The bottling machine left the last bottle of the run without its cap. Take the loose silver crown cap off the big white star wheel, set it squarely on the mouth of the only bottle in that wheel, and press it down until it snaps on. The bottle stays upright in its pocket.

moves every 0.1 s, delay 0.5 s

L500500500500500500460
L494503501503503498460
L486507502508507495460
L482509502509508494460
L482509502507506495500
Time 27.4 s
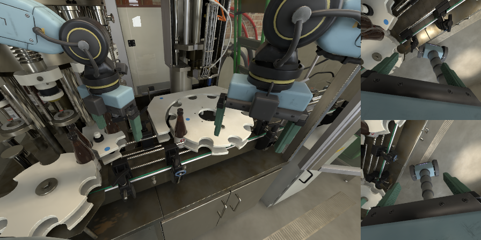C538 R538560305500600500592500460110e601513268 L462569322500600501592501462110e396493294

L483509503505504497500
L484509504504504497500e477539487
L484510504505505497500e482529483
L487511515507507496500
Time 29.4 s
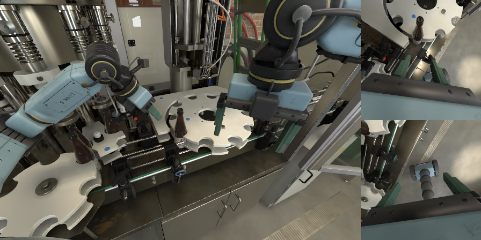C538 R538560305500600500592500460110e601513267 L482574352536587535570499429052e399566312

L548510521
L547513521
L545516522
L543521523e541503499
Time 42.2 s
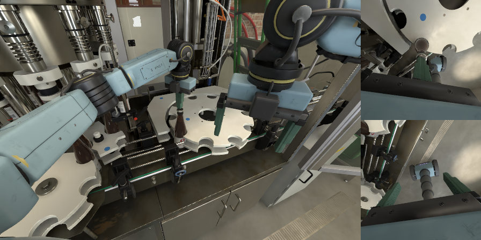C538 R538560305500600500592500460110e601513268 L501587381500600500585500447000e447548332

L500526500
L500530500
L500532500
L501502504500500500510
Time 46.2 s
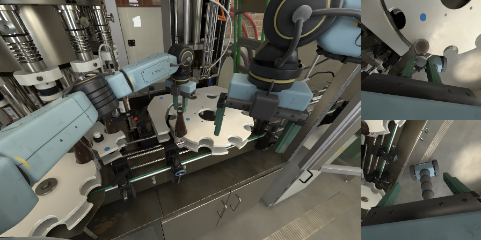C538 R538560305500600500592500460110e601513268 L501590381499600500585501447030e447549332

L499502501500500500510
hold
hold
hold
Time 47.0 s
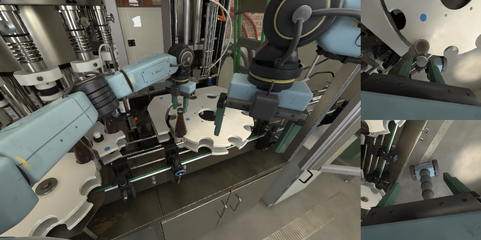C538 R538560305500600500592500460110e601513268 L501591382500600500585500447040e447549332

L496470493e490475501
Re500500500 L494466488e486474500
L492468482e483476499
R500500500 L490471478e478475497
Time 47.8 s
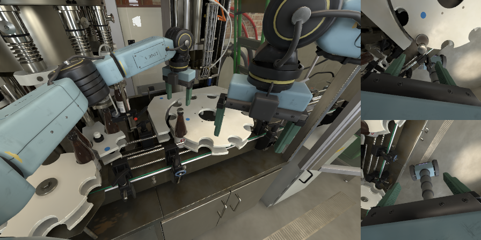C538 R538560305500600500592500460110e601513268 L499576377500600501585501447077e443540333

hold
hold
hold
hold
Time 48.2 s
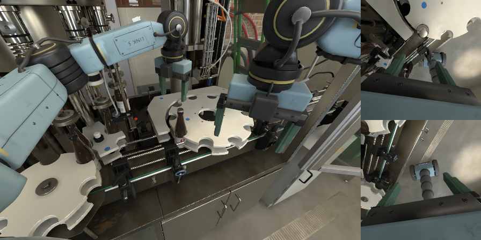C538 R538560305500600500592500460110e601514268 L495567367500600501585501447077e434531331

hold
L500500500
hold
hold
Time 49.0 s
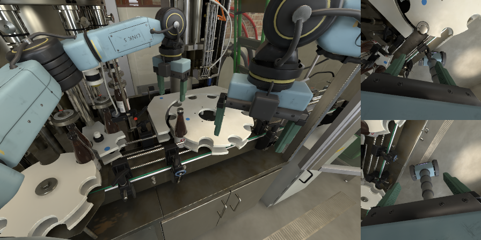C538 R538560305500600500592500460110e601513268 L494566365500600500585500447077e431529330

hold
hold
hold
hold
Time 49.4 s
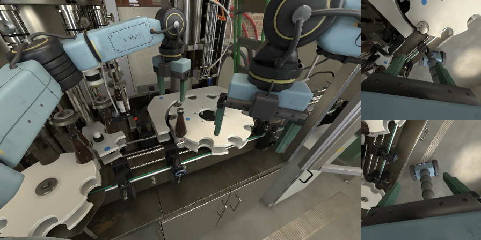C538 R538560305500600500592500460110e601513268 L494566365500600500585500447077e431529330

hold
hold
hold
hold
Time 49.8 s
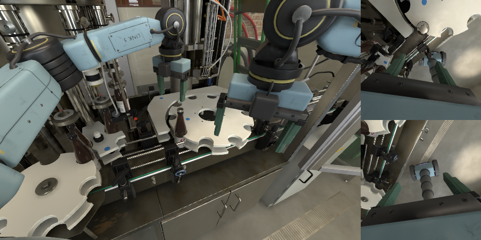C538 R538560305500600500592500460110e601513268 L494566365500600500585500447077e431529330

done
